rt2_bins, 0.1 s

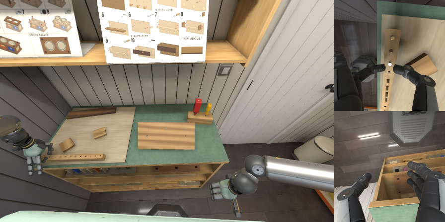R 258 -279 899, -1 0 -100, 0 100 0, 84, tips 0 -52 145, 23 49 146, 0 50 147, -23 50 147. L 398 722 927, -3 0 -100, 100 8 -3, 15, tips 0 17 129, 23 -100 131, 0 -15 131, -23 -99 132. Base. Head 2 47. Camera 134 5 1645, 68 3 -73, 4 -100 0

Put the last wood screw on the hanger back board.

0 128 128 128 128 128 128 85 128 128 128 128 128 128 128 128 128 128 128 128 128 128 126 128 128 128 226 128 128 128 128 128 128 128 128 128 128 128 128 128 128 128 128 128
